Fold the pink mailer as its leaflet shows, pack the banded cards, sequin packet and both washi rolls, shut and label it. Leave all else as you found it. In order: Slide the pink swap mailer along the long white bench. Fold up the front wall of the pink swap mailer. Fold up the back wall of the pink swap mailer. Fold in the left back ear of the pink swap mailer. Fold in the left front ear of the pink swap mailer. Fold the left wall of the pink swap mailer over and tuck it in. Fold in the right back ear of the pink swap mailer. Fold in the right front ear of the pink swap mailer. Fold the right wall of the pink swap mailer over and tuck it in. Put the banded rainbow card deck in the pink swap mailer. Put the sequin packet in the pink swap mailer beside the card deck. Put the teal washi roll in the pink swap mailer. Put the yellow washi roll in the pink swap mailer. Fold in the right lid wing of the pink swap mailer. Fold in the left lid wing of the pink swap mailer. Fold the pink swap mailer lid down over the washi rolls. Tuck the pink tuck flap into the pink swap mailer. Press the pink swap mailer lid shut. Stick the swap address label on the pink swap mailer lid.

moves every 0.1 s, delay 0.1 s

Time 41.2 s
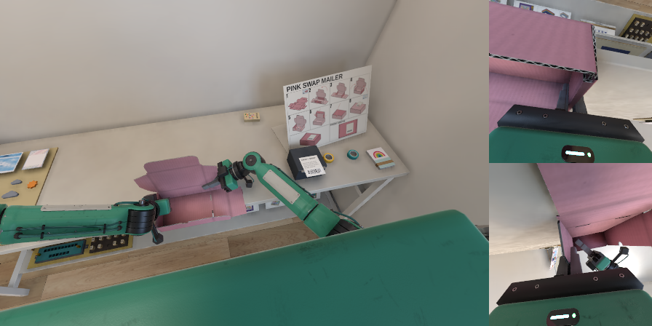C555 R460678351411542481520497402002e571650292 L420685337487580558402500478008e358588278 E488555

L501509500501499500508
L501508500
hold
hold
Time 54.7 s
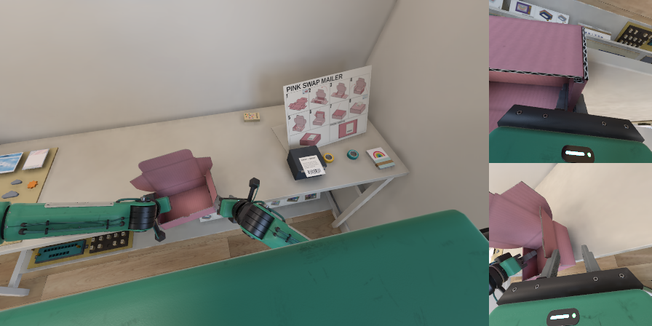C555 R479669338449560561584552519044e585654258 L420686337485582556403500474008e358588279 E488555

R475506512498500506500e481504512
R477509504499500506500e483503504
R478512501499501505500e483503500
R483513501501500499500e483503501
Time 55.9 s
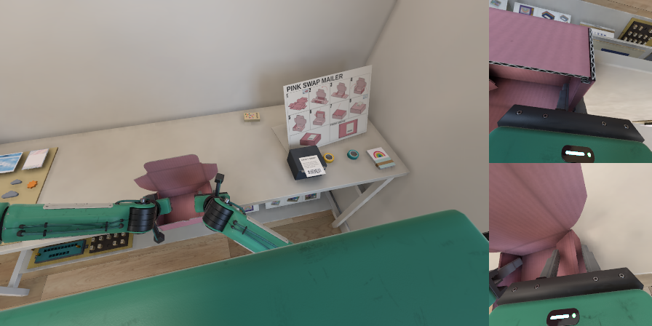C555 R465679345473570566596517521044e561657266 L421686337487581557403500477008e358588278 E488555

R501507504503500482500e484498514
R501505502502500489500
hold
R501500499
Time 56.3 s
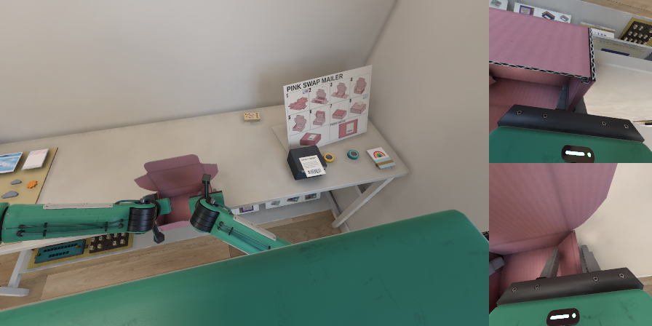C555 R465681346485571569598500521044e558656270 L421685337487581557403500478008e358588278 E488555

hold
R501500500500500500460
R503500500500500500460
R505500500500500500460
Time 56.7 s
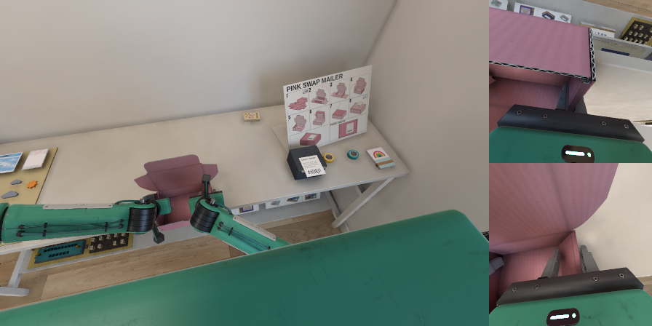C555 R466681346485571569598500521022e558656270 L420686337487581557403500478008e358588278 E488555

R503500500500500500500
R503501500
R500501499
hold
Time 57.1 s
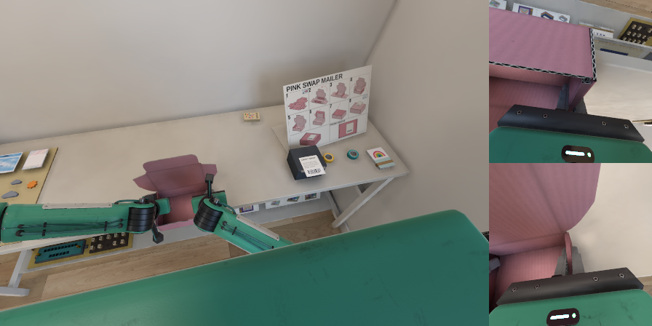C555 R467681346485571569598501521007e559656270 L420686337486581556403499478007e358587278 E488555

hold
L501499500500500500500
hold
L501499500
hold
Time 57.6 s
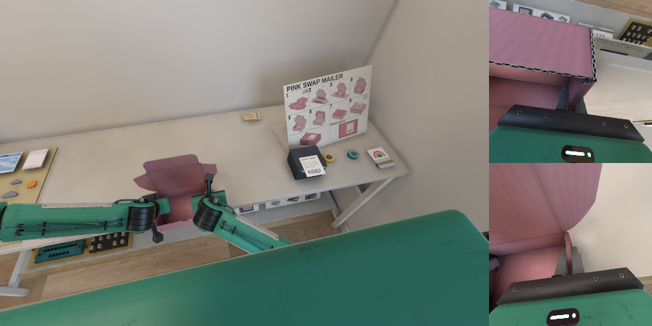C555 R467681346485571569598500521007e559656269 L420686337487582556403499478007e358587278 E488555

R500501499500500500508 L502499499501500500523
R500503499
R500507499
R501510499
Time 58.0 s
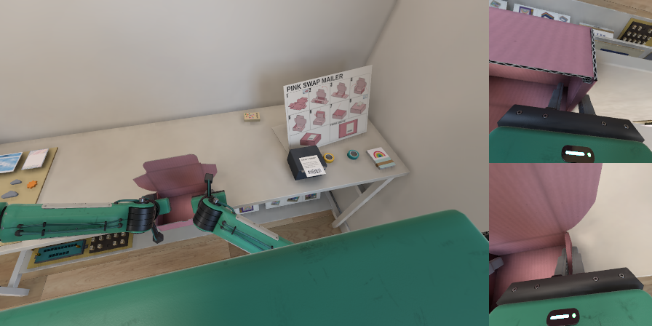C555 R467681346485571568598500521008e559656270 L420685337487582556403500478030e358587278 E488555

R501513499
R501515499 L501500500501500500500
R501514500 L501500500503500501500
R501512500 L502486495502500501500
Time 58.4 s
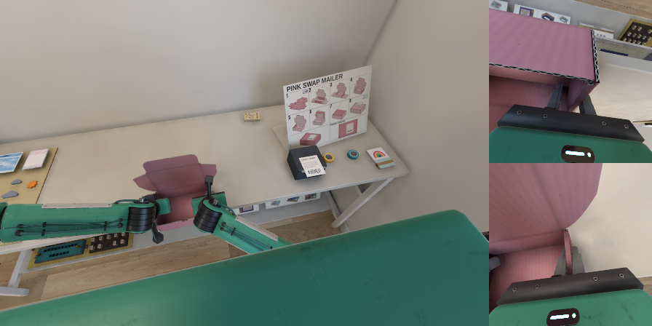C555 R467684347485571569598500521008e559656269 L421685337487581557402500478030e358588278 E488555

L504467487500500500500
R502506501 L501459485499498498500
R502502502 L497465486498496496500
R506500510 L488474488497489493500
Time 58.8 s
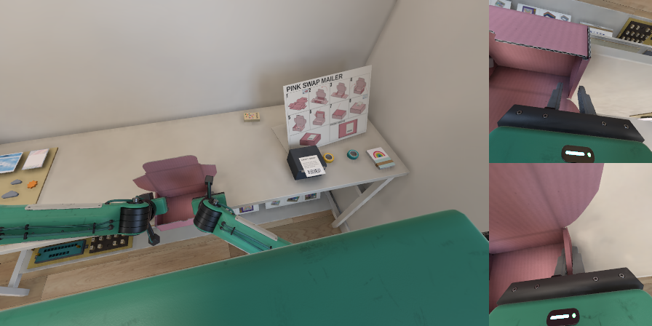C555 R467685346485572568598500522008e559656270 L421673332487582556403501476030e353581273 E488555

R510500520 L479479489497481488500
R513500525 L475483490497476485500
R514500526 L475484491497474484500e486486470
R514500527 L481487496498472484500e491489480
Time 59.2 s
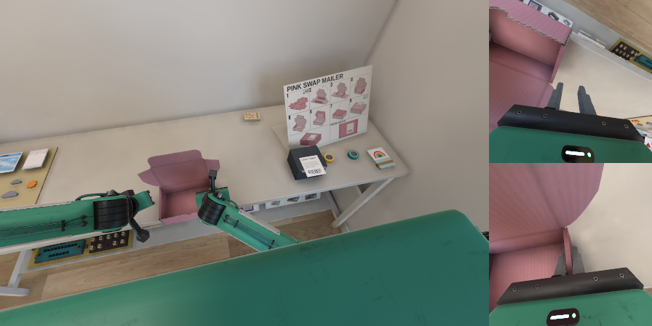C555 R471685354485572568598500521008e561655274 L412664327488586549416517449030e346575259 E488555

R515500528e509495518 L488490503499470485500
R514500527e508495518 L494494508499470487500
R514500527e507495516 L498496511499470488500
R514501527e506496515 L501496513500470488500
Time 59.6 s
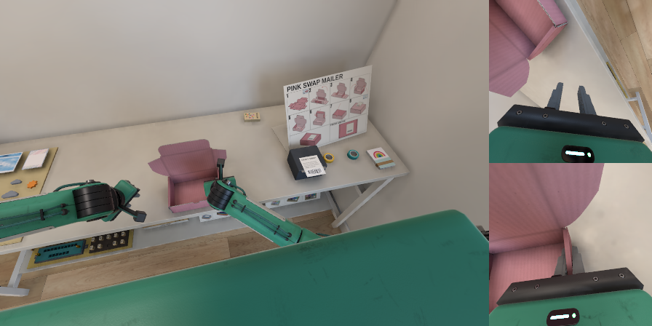C555 R476685365485572568598500521008e564654281 L407661329487590542451531419030e345574258 E488555

R514500527e506495515 L502496513500470488500
R514500527e506495515 L502497513500469488500
R514500526e506495515 L502497513500469488500
R510500519e504496511 L503498514500469489500
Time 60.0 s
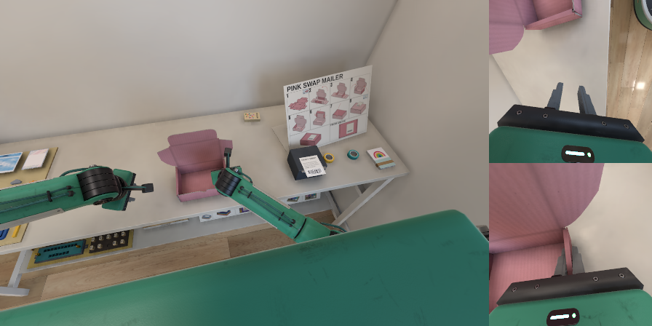C555 R481685376485572568598500521008e567651287 L407660335486592535498535407030e347577262 E488555

R505500509 L503498514500470489500
L505498513501470489500
L505498513501469489500
L506498514501469489500
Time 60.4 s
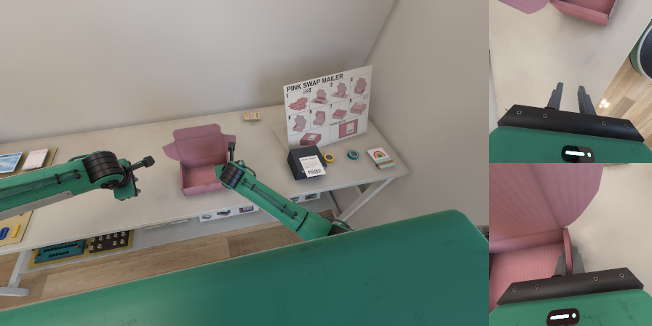C555 R483685380485572568598500521008e567651289 L408659341487595530545532417030e350581266 E488555

L506498514501469489500
L507499514502469489500
L507499514502469489500e508508511
L508499514501469490500e508507512
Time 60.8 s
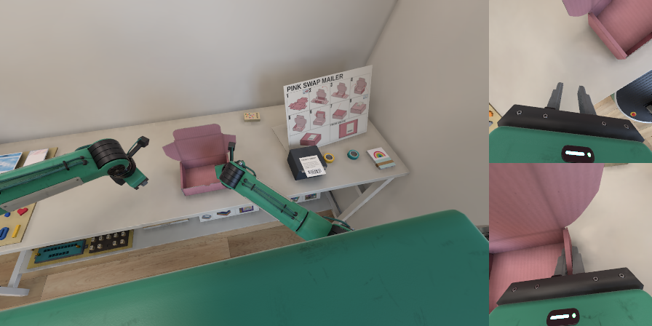C555 R483685380485572568598500521008e567651289 L410659347490596526582523447030e353585270 E488555

L508499515501469490500e509509511
L507500513501471490500
L506499512502474491500
L505499509501481493500
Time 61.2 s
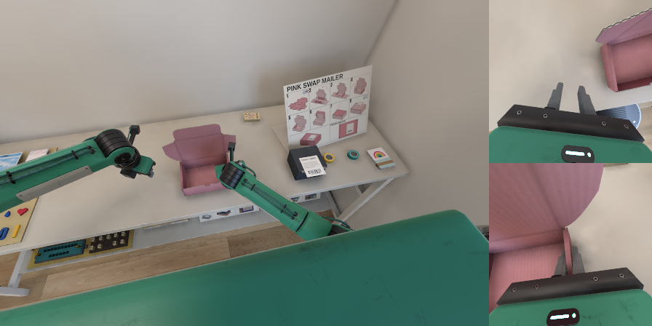C555 R483685380485572568598500521008e567651288 L413659353494597524599509489030e356589273 E488555

L504499505501488496500
L503498502501494498500
hold
L501499500
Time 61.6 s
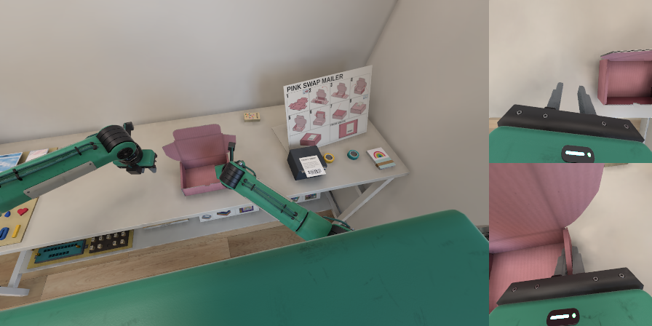C555 R483685380485572568598500521008e567651288 L414659356495597524600503505030e357590274 E488555

hold
hold
L501499499
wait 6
R501499499500500500500
hold
hold
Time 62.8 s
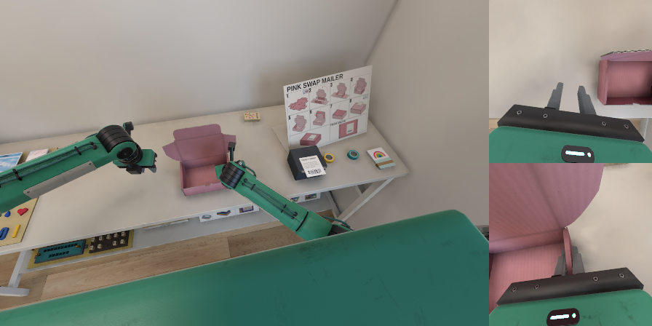C555 R483685380485572568598500521008e567651288 L414659356496597524600503505030e357590273 E488555

hold
R501499499501500500540 L491499502500500500515
R501499500500500500540 L483499504
R500499500500500500540 L486499503500499500500
R500500500501500500540
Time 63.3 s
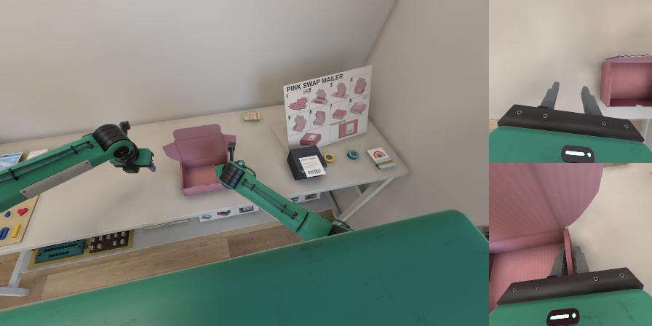C555 R483685380485572567598500521040e567651289 L409659357496597524600503505045e355589272 E488555

R501499499501500501540
R501494498501500501540
R501476493500500500528
R502459488498500499500
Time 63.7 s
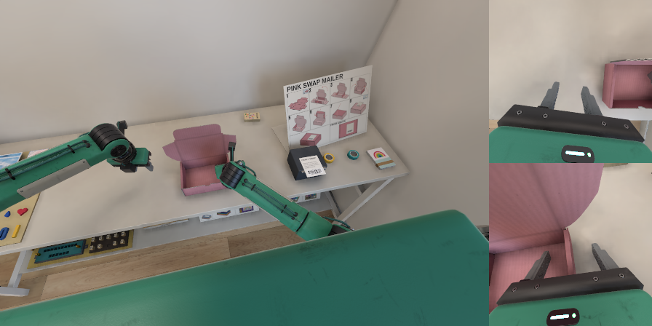C555 R483683379485572568598500521101e567651288 L409659357495597524600503505045e355589272 E488555

R506461489497500499500
R513472494495500499500
R527479500492500498500e515494513
R540480503489500498500
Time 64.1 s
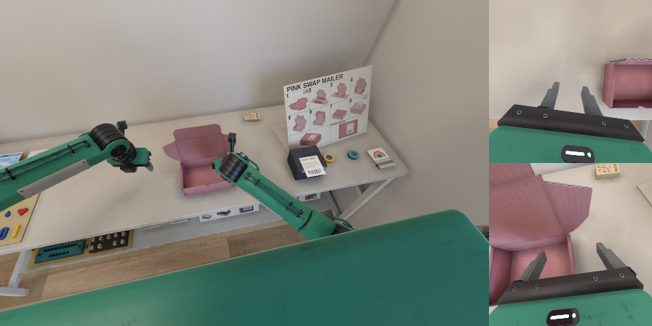C555 R487668376486576563598500521101e571650291 L409659357496597524600503505045e356589272 E488555

R549482503487500498500
R553485502488500498500
R554490502492500498500
R555496502495500498500
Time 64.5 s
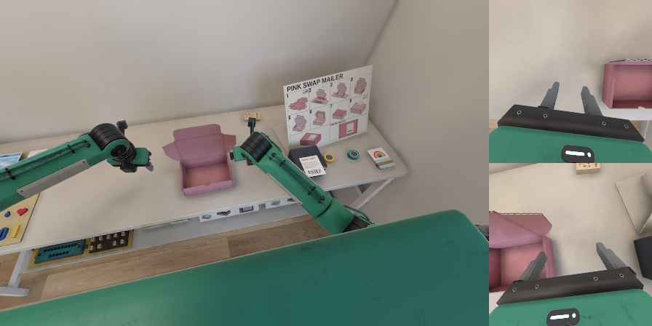C555 R507662377488586550598501521101e583646294 L409659357495597524600503505045e355589272 E488555

R556499501496499499500
R555500500
R555500501498500500500
R555501501498500499500e540485489
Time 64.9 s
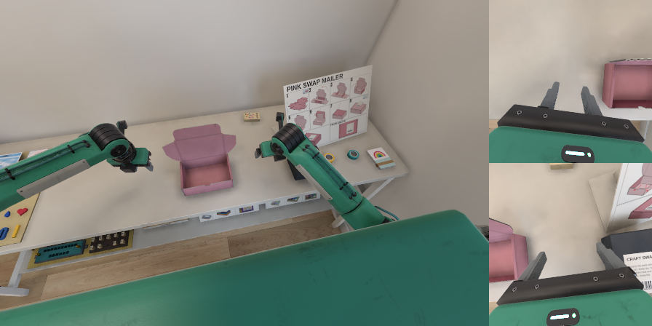C555 R531661378489588546597501523101e600642289 L409659357495597524600503505045e355589272 E488555

R556501500498500499500
R554500500
R555500501498500500500 L500499499
R555500501498499499500
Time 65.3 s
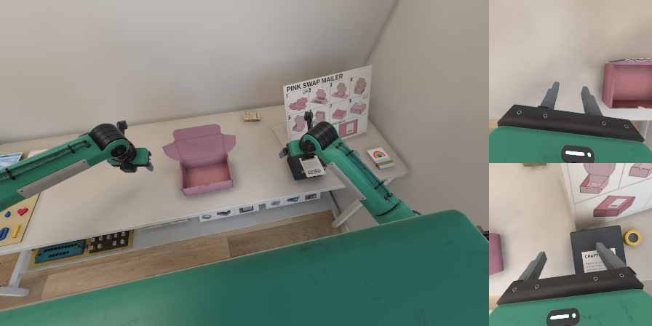C555 R554662379489589544597500523101e617635283 L409659357495597524600503505045e355589272 E488555

R555501500498499499500
R554501500
R555500500498500500500
R554500500
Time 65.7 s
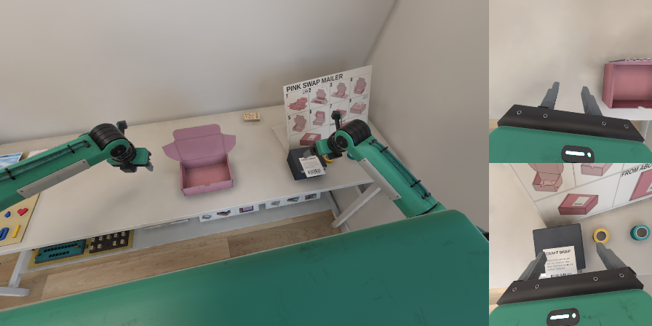C555 R578662380489591541597500524101e631625276 L408659357495597524600503505045e355589272 E488555

R554500500498500499500
R554500500
R554499501498500499500
R554500500
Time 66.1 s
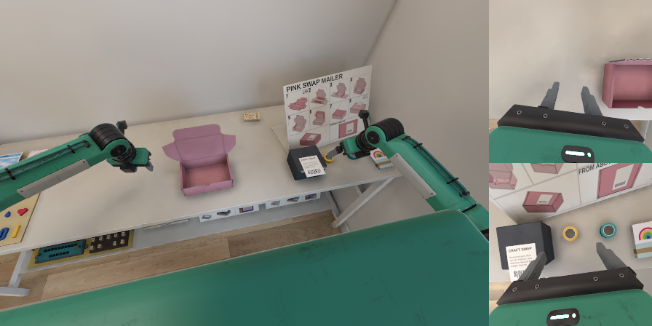C555 R601663380490592538597501525101e640616271 L408659357495597524600503505045e355589272 E488555

R554499500499499499500e511486494
R554500500498499499500
R554500500
R554500500498500499500
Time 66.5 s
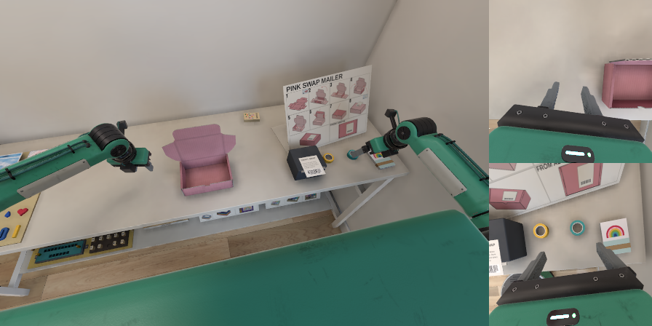C555 R625663381490593535597501526101e644610269 L408659357495597524600504505045e355589272 E488555

R554500500498500499500
R552501501
R534512504499500500500
R518520507
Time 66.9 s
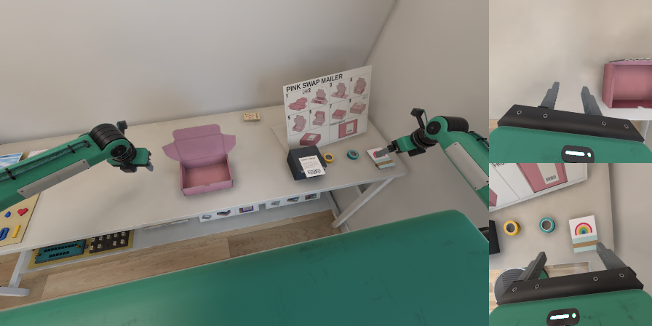C555 R647665382490594533597501526101e646607271 L408659357495597524600504505045e355589272 E488555

R507518506
R503510503500500499500
R501504500
R500500499
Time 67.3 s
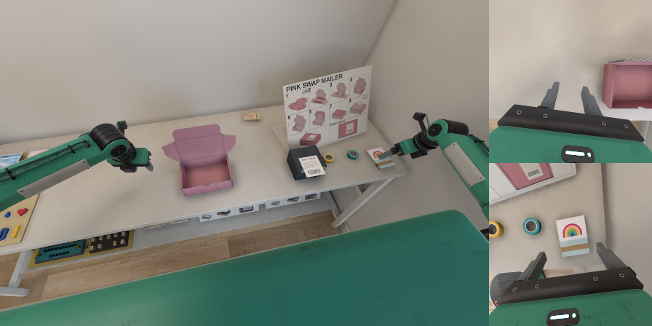C555 R650672384490594532596501526101e644609274 L408659357495597524600504505045e355589272 E488555

hold
hold
hold
hold
hold
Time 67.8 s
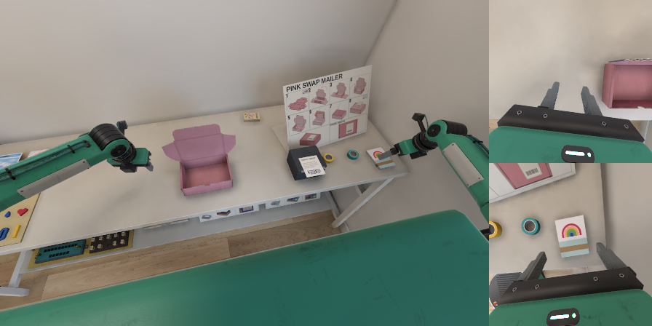C555 R650672384490594533597501526101e644609274 L408659357495597524600504505045e355589272 E488555

hold
hold
R498498498 L498500498
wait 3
R500515509
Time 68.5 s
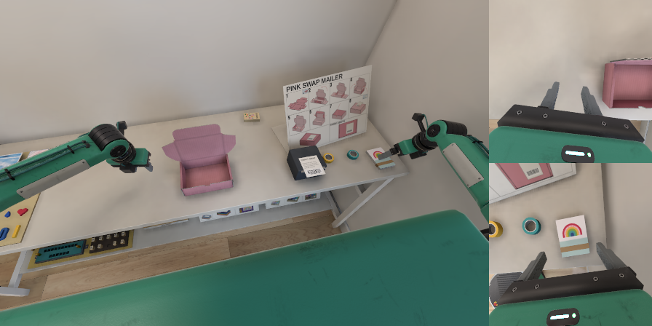C555 R650672384490594533597501526101e644609274 L408659357495597524600504505045e355589272 E488555

R500531518
R498533517
R497524510
R498515504
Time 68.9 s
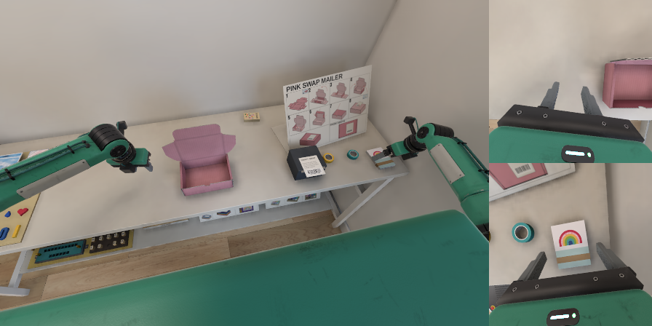C555 R650683390490594532596501526101e637615282 L408659357495597524600504505045e355589271 E488555

R499508501 L499498498
R499503500
hold
hold
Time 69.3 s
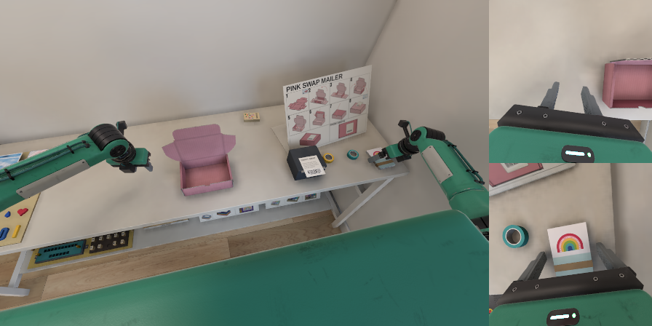C555 R650687392490594533597501526101e635616284 L408659357495597524600504505045e355589272 E488555

hold
hold
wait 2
R500498499500500500466
hold
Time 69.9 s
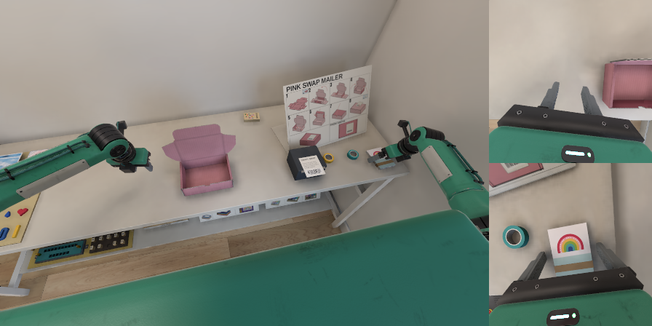C555 R649687391490594533597501526101e635616284 L408659357495597524600504505045e355589272 E488555

hold
R499499499
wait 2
R499499499500500499490
hold
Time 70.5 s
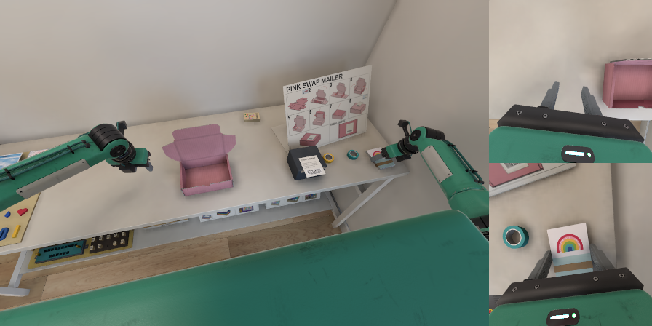C555 R650687392490594532597501526075e635616284 L408659357495597524600504505045e355589272 E488555

hold
hold
hold
R500476499500500500500
R499454499
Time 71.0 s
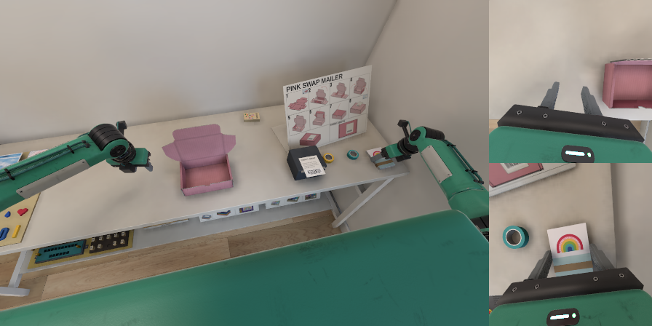C555 R649684391491594532597500526075e636615283 L408659357495597524600504505045e355589271 E488555

R495443498
R486449496
R470465495
R454481494
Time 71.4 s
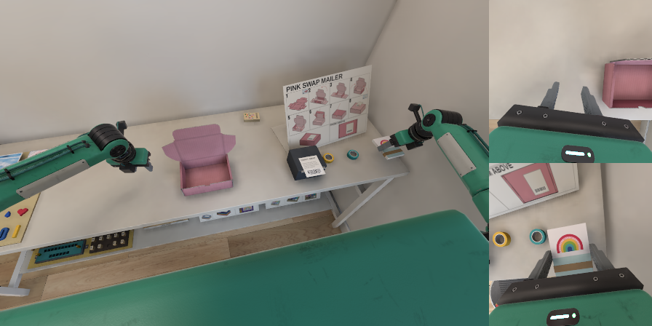C555 R643664391491594533597500526075e643608280 L408659357495597524600504505045e355589272 E488555

R446494492
R445498492
R445499491500501500500
R444499491
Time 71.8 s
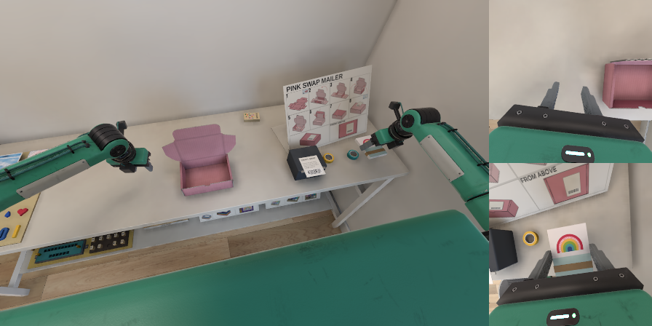C555 R620663387492594533597500525075e641612277 L408659357495597524600504505045e355589272 E488555

R444499492
R444499492500500501500
R445499491
R445499491
